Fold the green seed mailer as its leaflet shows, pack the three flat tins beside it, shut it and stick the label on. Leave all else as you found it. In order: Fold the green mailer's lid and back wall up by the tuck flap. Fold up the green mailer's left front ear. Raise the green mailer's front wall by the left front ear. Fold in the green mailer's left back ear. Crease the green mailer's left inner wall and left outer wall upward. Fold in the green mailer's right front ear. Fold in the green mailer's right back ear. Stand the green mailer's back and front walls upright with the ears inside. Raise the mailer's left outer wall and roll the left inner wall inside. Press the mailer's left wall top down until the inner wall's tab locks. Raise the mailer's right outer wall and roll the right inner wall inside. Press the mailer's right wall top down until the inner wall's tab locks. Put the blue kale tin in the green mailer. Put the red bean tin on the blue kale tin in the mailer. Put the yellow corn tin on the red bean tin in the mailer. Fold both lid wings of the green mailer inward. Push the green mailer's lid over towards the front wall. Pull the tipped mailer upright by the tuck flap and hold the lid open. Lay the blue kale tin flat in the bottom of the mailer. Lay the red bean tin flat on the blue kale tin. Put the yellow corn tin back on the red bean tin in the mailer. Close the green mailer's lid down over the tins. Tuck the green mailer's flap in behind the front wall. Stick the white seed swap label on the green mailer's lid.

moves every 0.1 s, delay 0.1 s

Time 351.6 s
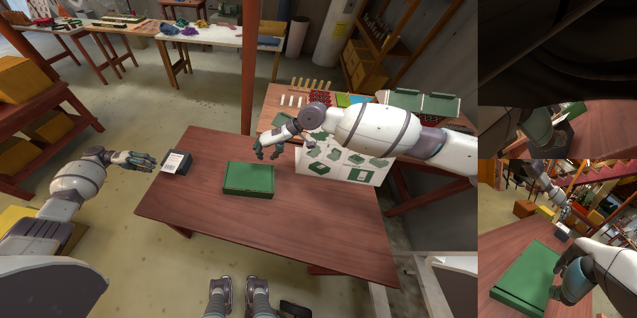C553 R529641360499600501401499515027t522534653i530582654m506582655e646570293 L389666358579561495439579503045t521475653i530410655m506409654e364618269 E500554

hold
L500501499
hold
hold
L500501501
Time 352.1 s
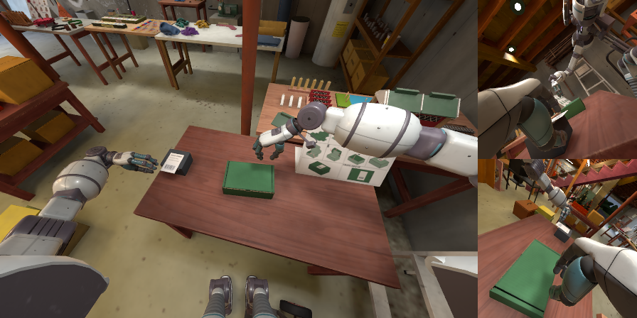C553 R529641360499600501401499515027t522534653i530582654m506582655e646570294 L390667359579561495439579504045t521475653i530410655m506409654e365618271 E500554

hold
L500501500
hold
hold
L514500499
L526499498
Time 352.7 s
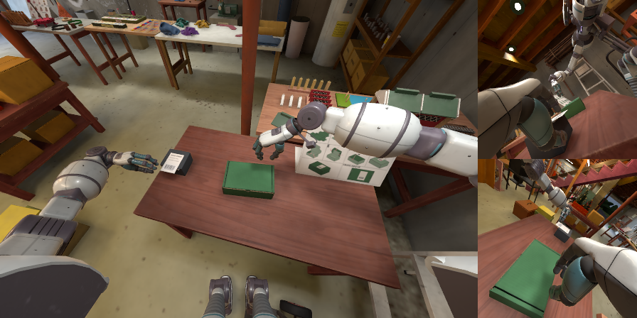C553 R529641360499600501401499515027t522534653i530582654m506582655e646570294 L390667359579562495439579504045t521475653i530410655m506409654e366618271 E500554

L531499497e500508485
L527498497e500505487
L522499498e501505491
L517500499
L509501500
